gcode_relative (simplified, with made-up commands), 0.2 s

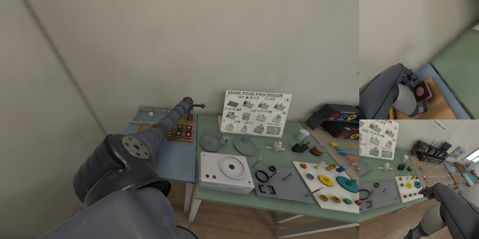R 542 -155 352, 0 0 -100, 100 0 0, 96, tips 15 -12 123, 21 106 124, 4 106 125, -13 107 122, -28 104 102. L 607 623 40, 0 0 -100, -74 -67 0, 28, tips 15 -17 124, 15 -76 125, 7 -43 74, -10 -40 66, -21 -39 59. Base. Head 54 41. Camera 100 68 659, 44 61 -66, 81 -59 0

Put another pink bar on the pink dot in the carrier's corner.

T2 G91 G1 X-0.6 Y0.7 Z-0.7 A0.0 B0.0 C0.0 S24.0
T2 M100 (thumb) -0.1 -4.7 0.0
T2 M100 (index) 0.0 5.0 0.0
